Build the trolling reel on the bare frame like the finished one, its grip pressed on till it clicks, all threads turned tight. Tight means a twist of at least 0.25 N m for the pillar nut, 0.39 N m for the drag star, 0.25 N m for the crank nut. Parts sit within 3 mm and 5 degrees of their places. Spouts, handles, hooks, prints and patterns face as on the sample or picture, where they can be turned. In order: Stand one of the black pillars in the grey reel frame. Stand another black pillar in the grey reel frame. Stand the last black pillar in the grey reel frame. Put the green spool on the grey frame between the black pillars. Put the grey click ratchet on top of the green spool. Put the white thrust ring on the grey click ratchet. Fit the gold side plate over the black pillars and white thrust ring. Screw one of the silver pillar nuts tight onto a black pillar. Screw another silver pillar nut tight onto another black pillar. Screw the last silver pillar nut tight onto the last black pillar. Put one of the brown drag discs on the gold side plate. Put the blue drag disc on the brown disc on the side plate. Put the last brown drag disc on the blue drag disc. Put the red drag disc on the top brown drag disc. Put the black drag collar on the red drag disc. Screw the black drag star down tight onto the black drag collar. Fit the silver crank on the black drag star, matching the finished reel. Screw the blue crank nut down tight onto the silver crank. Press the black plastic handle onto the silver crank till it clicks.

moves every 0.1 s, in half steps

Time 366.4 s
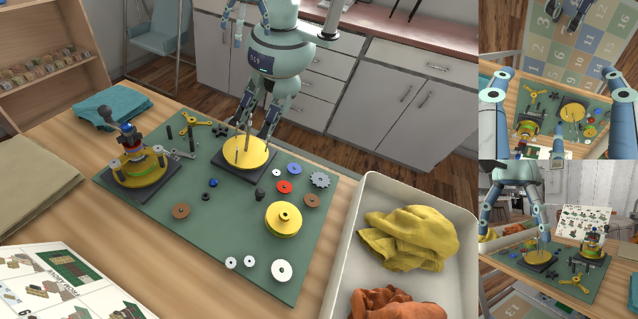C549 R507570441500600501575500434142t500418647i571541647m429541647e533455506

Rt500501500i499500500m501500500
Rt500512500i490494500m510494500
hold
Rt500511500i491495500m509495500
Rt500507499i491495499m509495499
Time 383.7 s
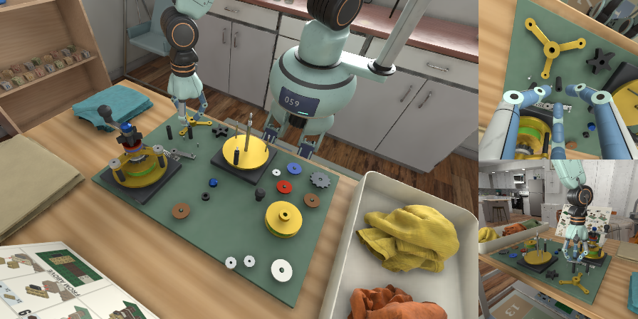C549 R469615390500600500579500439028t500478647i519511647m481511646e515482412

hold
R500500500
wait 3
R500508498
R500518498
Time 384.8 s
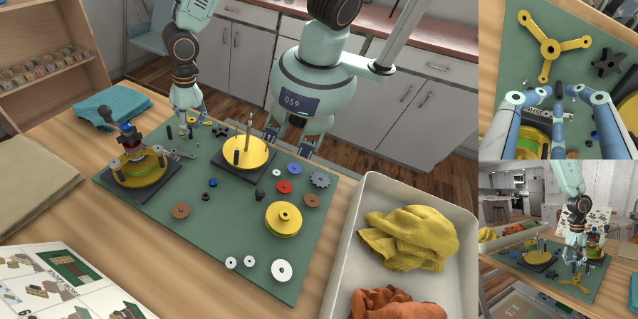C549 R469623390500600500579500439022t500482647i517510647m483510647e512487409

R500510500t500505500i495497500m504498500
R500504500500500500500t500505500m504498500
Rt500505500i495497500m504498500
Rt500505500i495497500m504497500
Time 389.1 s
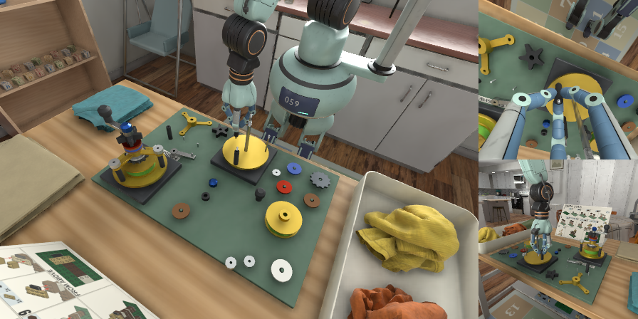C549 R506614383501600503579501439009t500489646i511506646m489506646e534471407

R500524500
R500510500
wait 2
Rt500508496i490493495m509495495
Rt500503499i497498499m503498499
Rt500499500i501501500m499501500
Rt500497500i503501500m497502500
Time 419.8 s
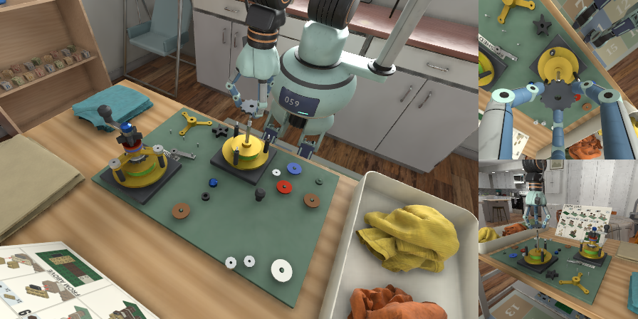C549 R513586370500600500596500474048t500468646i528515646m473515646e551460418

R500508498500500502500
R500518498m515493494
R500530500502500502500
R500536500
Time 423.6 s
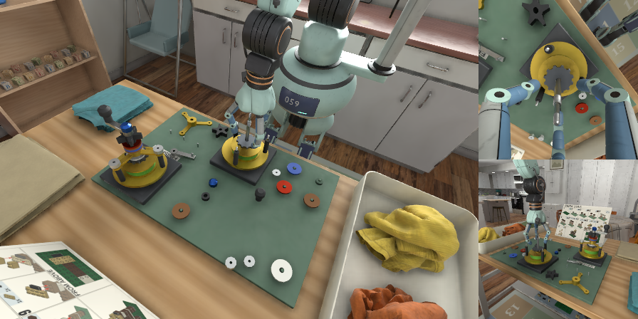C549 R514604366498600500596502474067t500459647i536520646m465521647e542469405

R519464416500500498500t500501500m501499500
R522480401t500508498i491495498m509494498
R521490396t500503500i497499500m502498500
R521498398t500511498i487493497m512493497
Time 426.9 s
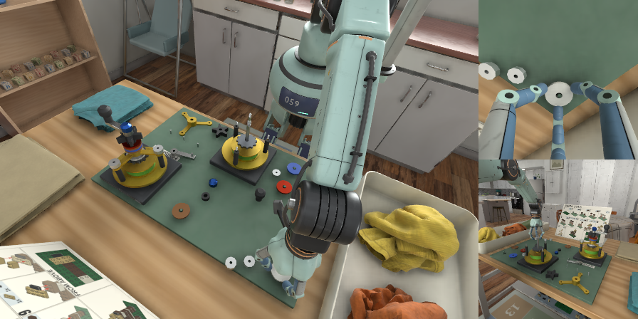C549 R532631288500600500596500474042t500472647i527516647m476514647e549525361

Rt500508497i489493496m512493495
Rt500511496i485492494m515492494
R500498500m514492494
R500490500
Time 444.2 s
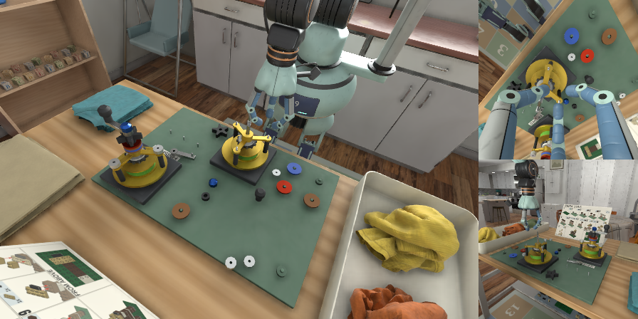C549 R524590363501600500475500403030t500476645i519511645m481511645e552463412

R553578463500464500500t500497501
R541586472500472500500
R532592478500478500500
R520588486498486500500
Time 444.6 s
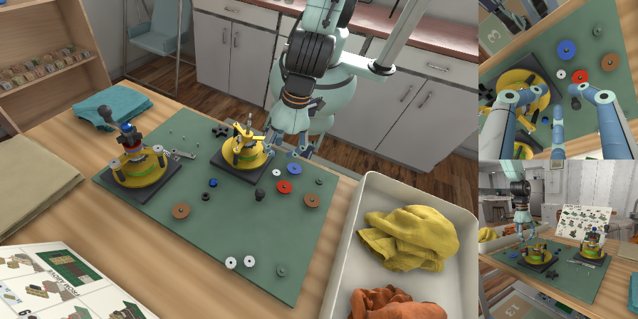C549 R535611356500600501502501400037t500473646i523513647m477513647e550472396

R510578492498494500500
R502558498498498500500
R500536500
R500516500
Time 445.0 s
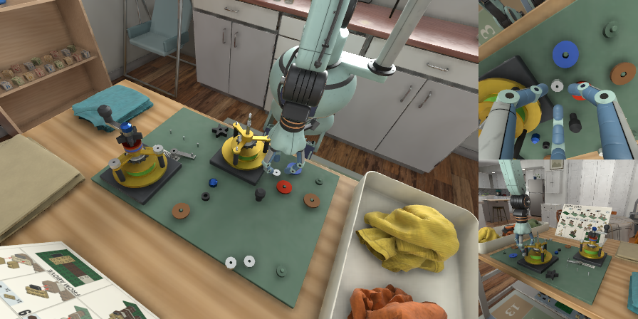C549 R536624355500600500505500400037t500473646i523513647m477513647e547481387

hold
hold
hold
R500506502
R501514504
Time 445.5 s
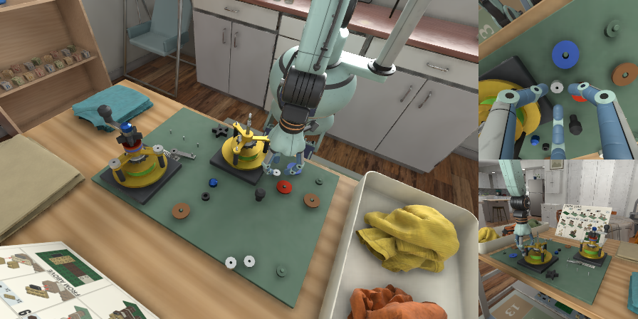C549 R536625355500600500505500400037t500473646i523513647m477513647e547481386

R501524506
R501530506t500505500i496497500m504497500
R500528502
R500518500i496497500m505497500
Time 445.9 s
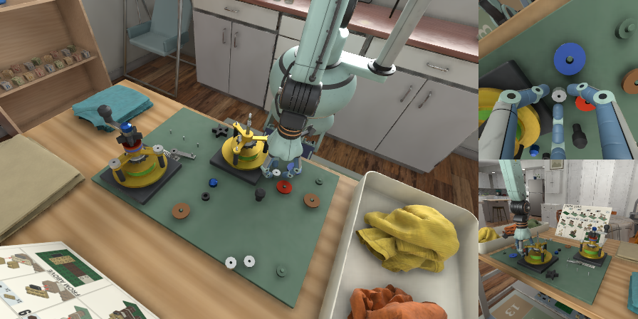C549 R536631356500600500505500400031t500477646i521512647m480511647e545485383

R500508500t500505500i495498500m505498500
Rt500504500i495498500m505498500
Rt500504500i495498500m505497500
Rt500505500i499500500m501500500
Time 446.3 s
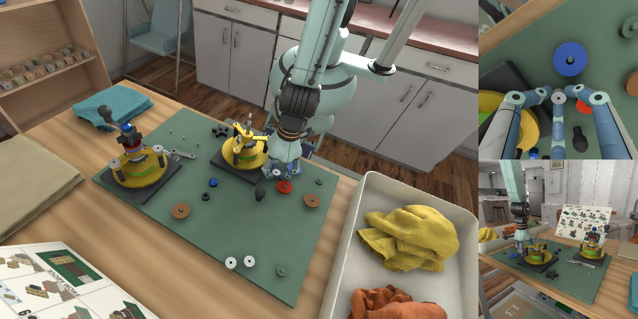C549 R536632356500600500505500400022t500481647i517510647m484509647e545486383

Rt500501500i498499499m502499499
Rt500505498i491495496m509495496
Rt500509495i485491492m515491492
Rt500512494i482490490m518490490
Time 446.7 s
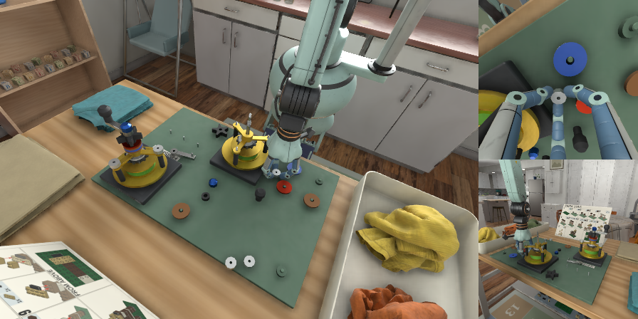C549 R536632356500600500505500400020t500482647i516509647m484509647e545486383

R500498500t500512494
R500488500
R500472500
R500448500
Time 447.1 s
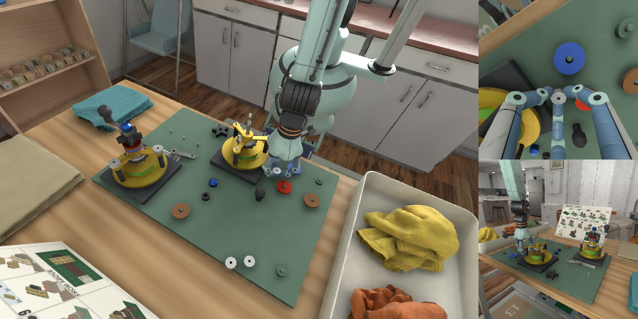C549 R536629356500600500505500400019t500483646i515509646m485508647e546484384

R500424502500496500500
R499406504500488500500
R499402506502480500500
R496420507502464500500
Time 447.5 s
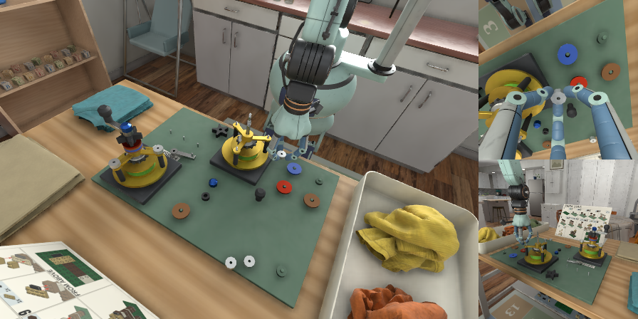C549 R536610357500600500513500401019t500483646i515509646m485508647e550471397

R493446511500448500500
R491470514500436500500
R490482516502424500500
R490490516502420500500
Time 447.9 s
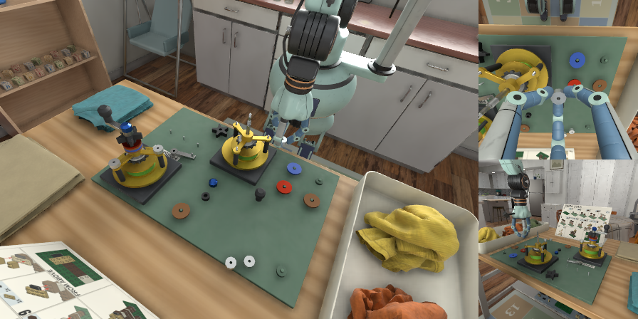C549 R534601360500600500558500418019t500483646i515509646m485508647e552466405

R490490516500418500500
R490490518500416500500
R489490520500416502500
R490490518500416502500
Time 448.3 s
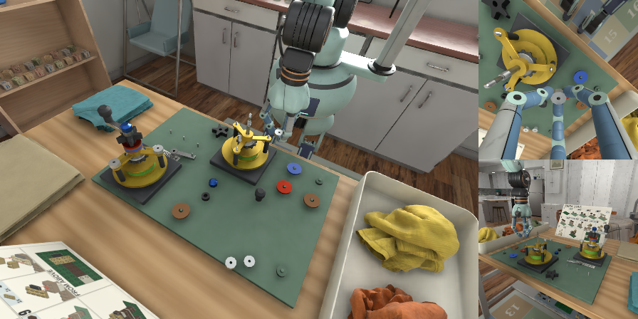C549 R532599363500600500594500467019t500483646i515509646m485508647e552464408

R490490518502416500500
R490490518502418500500
R490490518500418500500
R490490518500418500500
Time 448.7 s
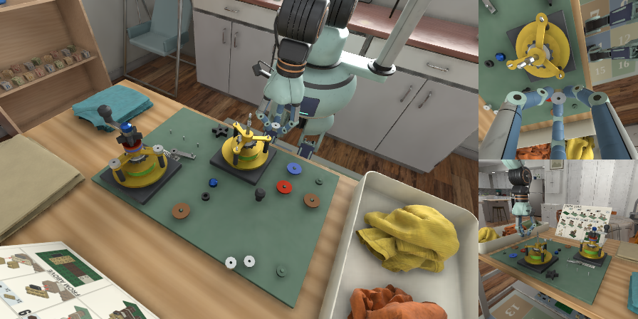C549 R530597367500600500595500530019t500483646i515509646m485508647e552462412

R492492517500420502500
R493500513500434502500
R493508511502450500500
R497518505502472500500
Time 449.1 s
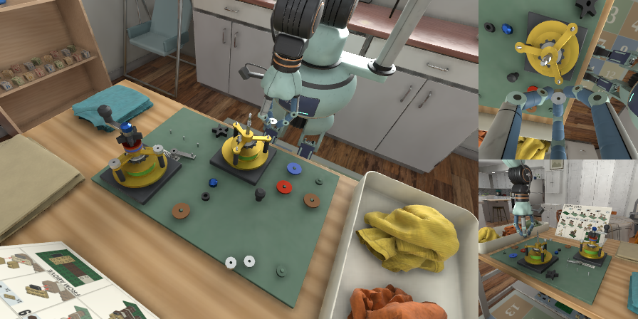C549 R528597371500600500569500572019t500483646i515509646m485508647e552462413

R500522502
R500514500
hold
R500500500498500500500i484491491m518492490
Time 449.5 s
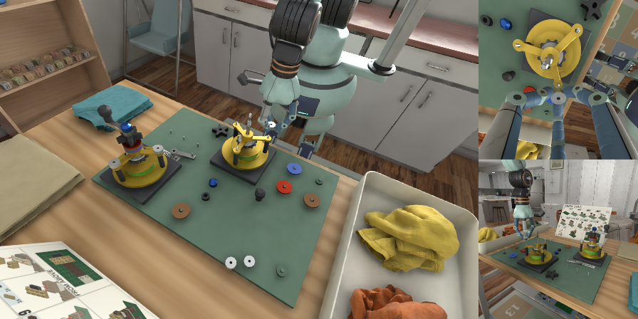C549 R528600371500600501567500575019t500483646i515509646m485508647e551463411

hold
R500500500500500500500
hold
hold
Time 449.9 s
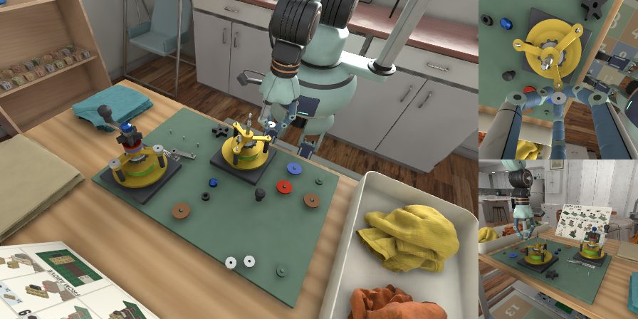C549 R528600371500600500566500575019t500483646i516509646m485509646e551463411

R500510500
R500520498502500498500
R500526498
R498528498
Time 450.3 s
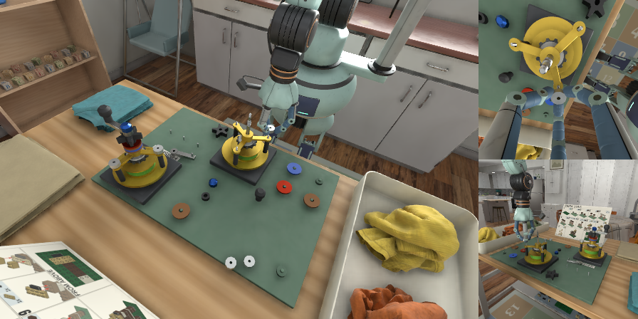C549 R528604371501600501566499575019t500483646i516509646m485509646e549465408

R500522498
R500514498500500500500
R500512500
R500512500i483492491m516491491
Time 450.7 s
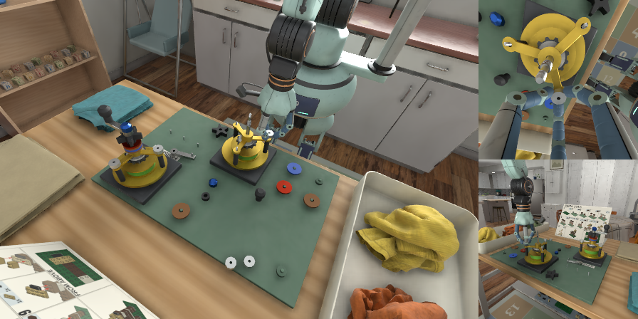C549 R528607370501600501566498575019t500483646i516509646m485509646e547467405

R500508500
hold
hold
R500500502498510508500t500510495i485493492m514492492
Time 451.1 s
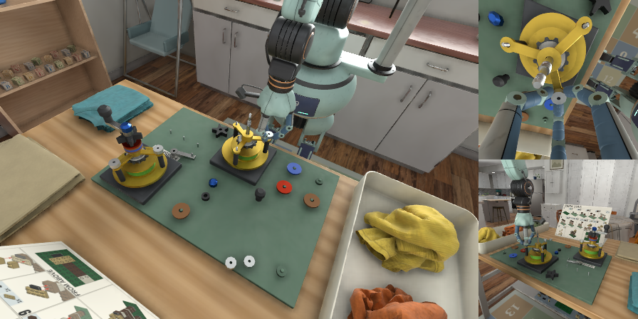C549 R528608370501600501566499575019t500483646i516509647m486509646e547468404

R500500502497522514500t500508496i486494494m512493494
R500500500497540514500i488495494m512493494
R500500500495558511500t500507497
R500500500492580508500m511494495
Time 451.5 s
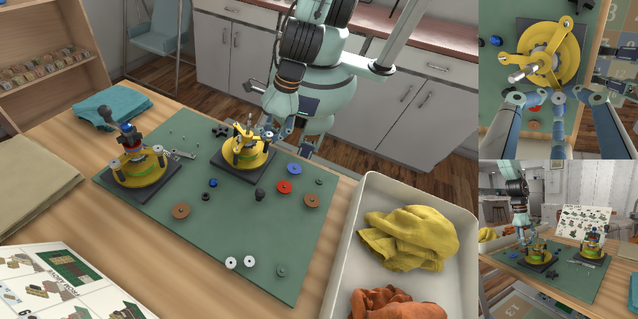C549 R528608371492600500584507553019t500483646i516509647m485509646e549467404

R500500500490598508500
R500500500489604504500
R498500500487606501500
R498500500485608501500t500508496i489495495
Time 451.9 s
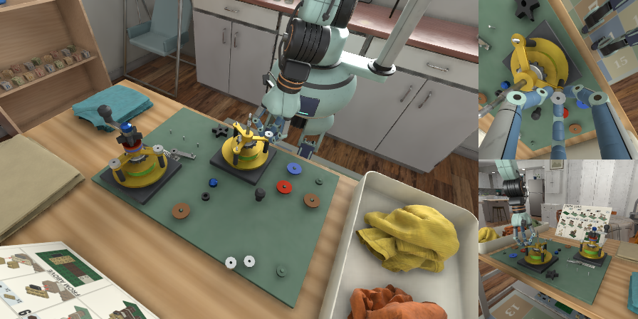C549 R528608371488599500597512479020t500483646i516509646m485509647e550467404

R500500500485606501500
R498500500486606499500
R498500500488604499500
R498500500488604499500
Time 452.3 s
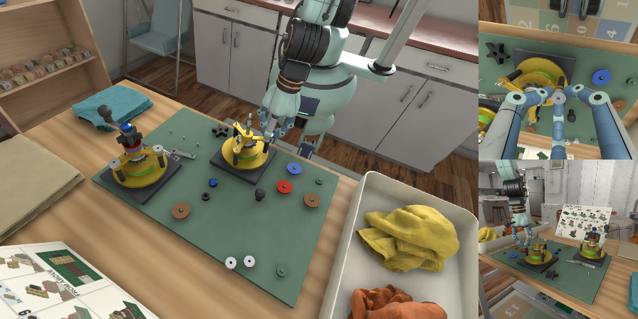C549 R528608371488599500561507421020t500483646i516509646m485509647e550467404

R498500500485606501500t500509496i487495495m512493494
R500500500485604501500
R500500498488606499500
R498500498488604499500
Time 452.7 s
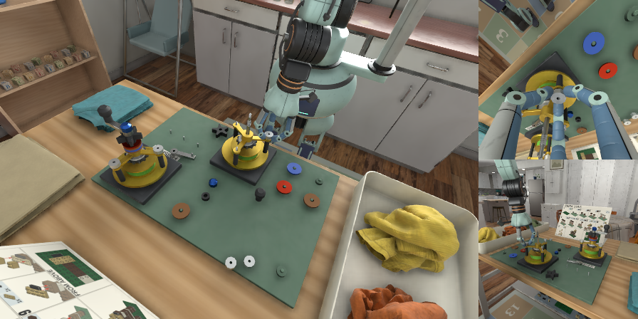C549 R528608371488599500476497403019t500483646i516509646m485509647e550467404

R498500500485604501500
R498500500485604501500t500508496i489496495m511494494
R498500498486606499500m510494494
R498500498486608499500t500507497i489497496m509494495
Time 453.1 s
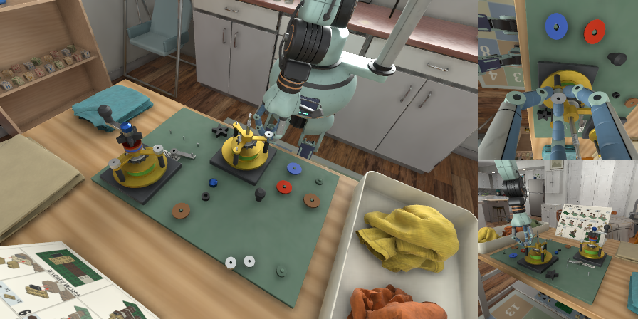C549 R528608371488599500414490450020t500483646i516509647m485509647e550467404

R498500500485606501500i488496495m511493494
R498500500487604501500t500510495i486495493m514492492
R498500500488606499500
R498500500486604499500t500510496i486494493
